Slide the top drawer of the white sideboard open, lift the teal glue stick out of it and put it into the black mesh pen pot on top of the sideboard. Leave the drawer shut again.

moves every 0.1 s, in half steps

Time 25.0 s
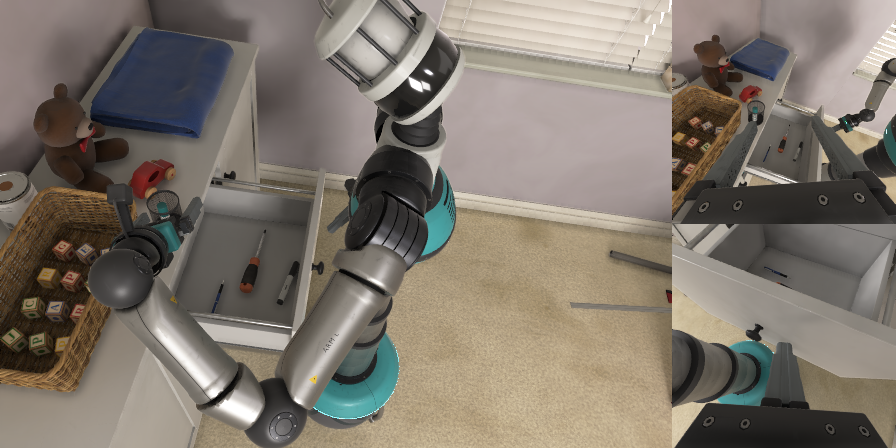C553 R519760441440578481474504597000e568666502 L445655370497552585593471522080e493666294

R482530491512512508500
hold
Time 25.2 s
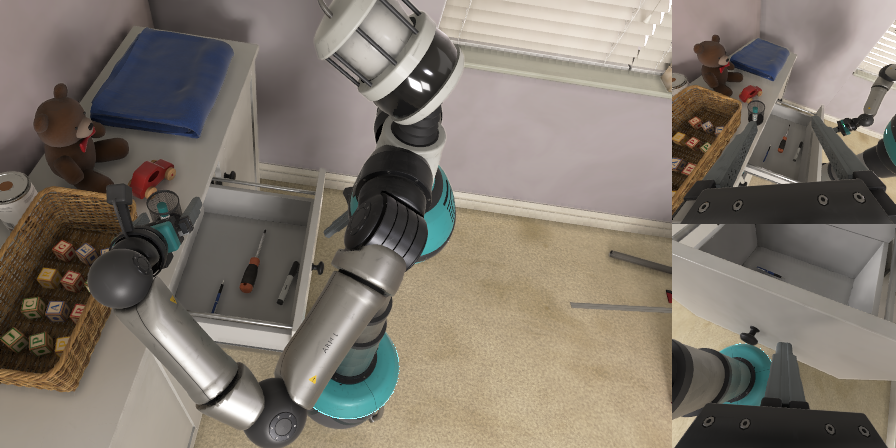C553 R517763440438577486478500597000e569673498 L445655370497552585593471522080e493666294

hold
R500500502
hold
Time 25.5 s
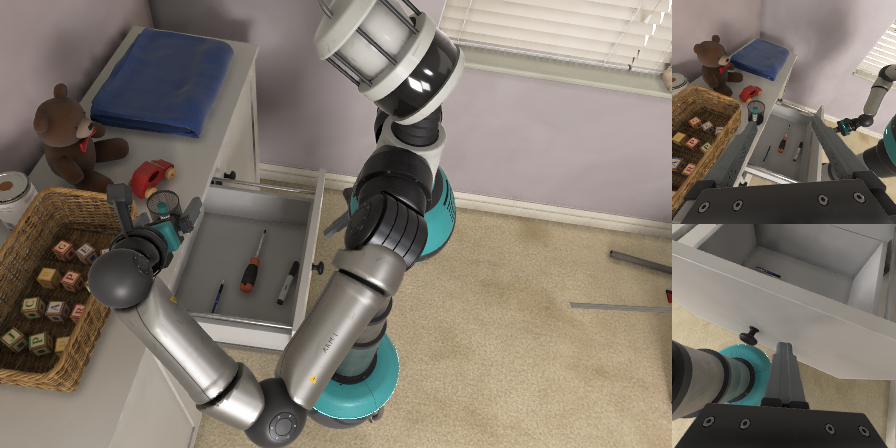C553 R517763440438577486478500597000e569673498 L445655370497552585593471522080e493666294

R492502502
R476500503
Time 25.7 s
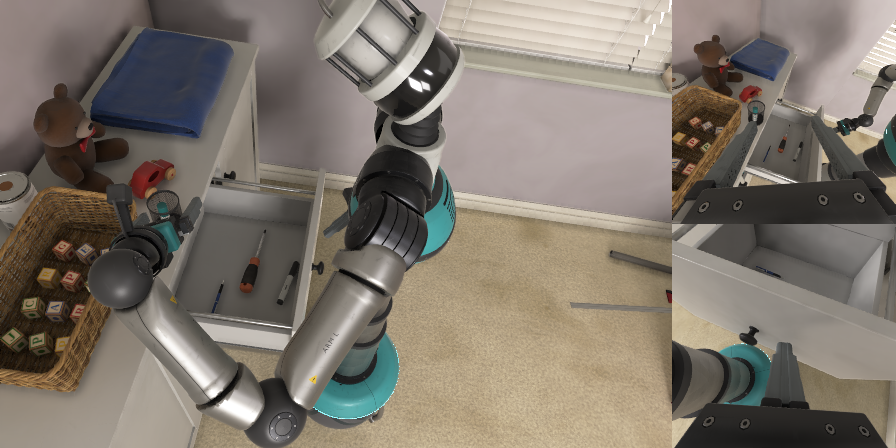C553 R516763440438577486478500597000e569673498 L445655370497552585593471522080e493666294

R460500504
R452500503
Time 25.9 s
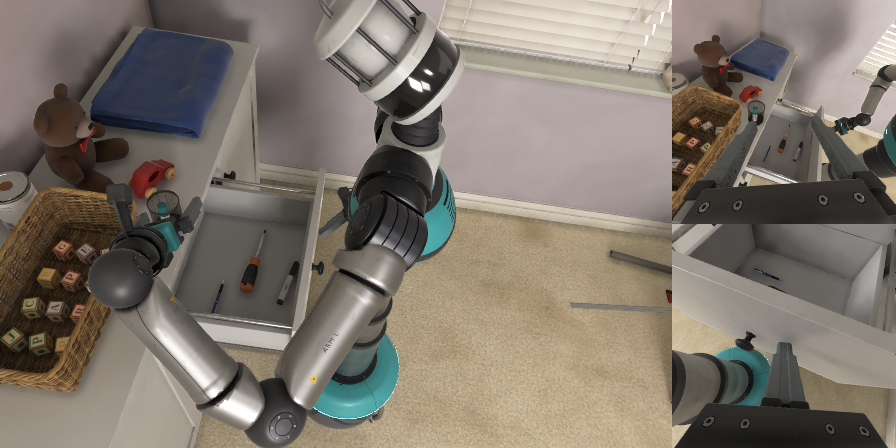C553 R512763441438577486478500598000e567674498 L445655370497552585593471522080e493666294

R442500505
R422502507500500502500
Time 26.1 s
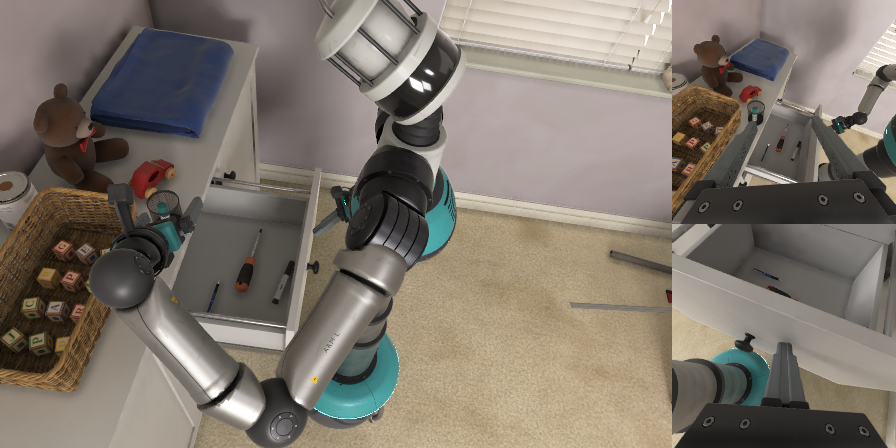C553 R508763441438577486478500597000e565674498 L445655370497552585593471522080e493666294

R408502510
R400502510
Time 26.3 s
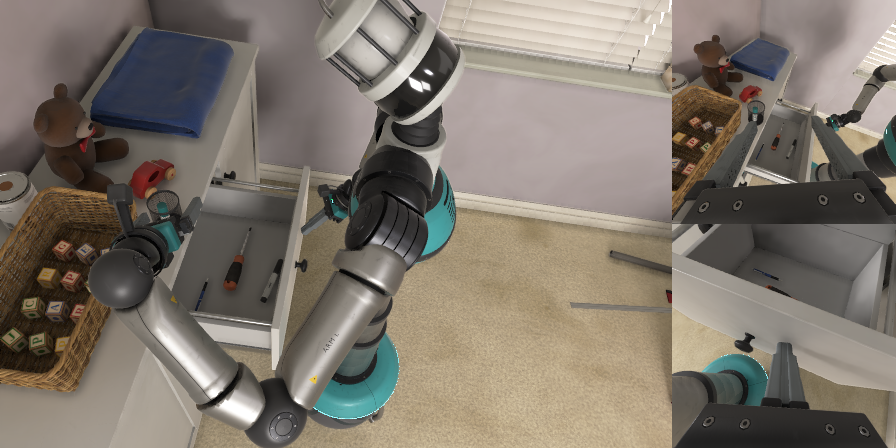C553 R499763442438577486478500597000e561676498 L445655370497552585593471522080e493666294

R398500510
R396500510
